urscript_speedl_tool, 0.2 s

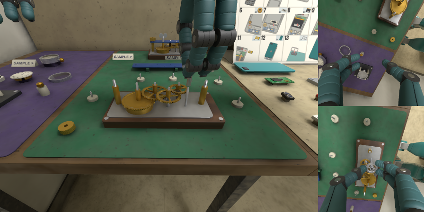R 49 66 197, 0 100 -1, 18 -1 -98, 19, tips 0 -19 145, 12 18 147, -12 18 147. L -221 4 235, 1 100 -1, 29 -1 -96, 51, tips 0 34 146, 12 -33 147, -12 -34 147. Base. Head 0 37. Camera 166, 0 60 80, 100 0 0

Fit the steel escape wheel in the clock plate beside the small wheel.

speedl(in_tool([0.000, -0.001, 0.018, 0.00, 0.00, 0.00]), a=5) # right
rq_move(222) # right
set_thumb([0.000, 0.000, 0.000]) # right
set_index([0.000, 0.000, 0.000]) # right
set_middle([0.000, 0.000, 0.000]) # right
speedl(in_tool([0.000, 0.000, 0.000, 0.00, 0.00, 0.00]), a=5) # left
rq_move(152) # left
set_thumb([0.000, 0.000, 0.000]) # left
set_index([0.000, 0.000, 0.000]) # left
set_middle([0.000, 0.000, 0.000]) # left
set_base([0.000, 0.000, 0.00])
set_head([0.00, 0.00])
